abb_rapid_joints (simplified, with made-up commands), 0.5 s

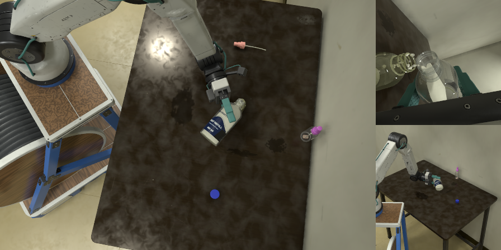R joints 33 50 113 -105 82 -100, 611 -530 102, -29 -96 -6, -12 -2 99, 59. Camera 358 -667 1049, 14 20 -97, 83 -56 0
MoveAbsJ [33.1,50.2,112.5,-104.9,81.9,-100.3], v10, fine, tool0;
g_MoveTo 59.1;

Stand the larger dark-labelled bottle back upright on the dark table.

MoveAbsJ [33.4,48.8,113.3,-104.3,76.6,-92.8], v30, fine, tool0;
g_MoveTo 54.7;
